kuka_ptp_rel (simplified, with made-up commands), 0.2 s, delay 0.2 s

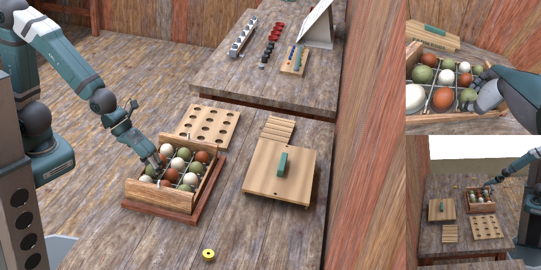R joints 78 -8 138 7 25, 173 -413 59, 28 -10 -96, -14 -99 6, 33, tips 15 23 124, 21 71 125, 4 72 125. Torso joints 469. Base. Camera -597 -1159 858, 68 50 -54, 62 -78 6

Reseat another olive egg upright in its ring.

PTP_REL {A1 -0.02, A2 0.14, A3 0.05, A4 -0.18, A5 0.02}
GRIP(18.5)
SET_thumb({thumb_x -0.2, thumb_y -6.1, thumb_z 1.9})
SET_index({index_x 0.5, index_y 4.3, index_z 1.3})
SET_middle({middle_x -0.2, middle_y 1.6, middle_z 1.2})
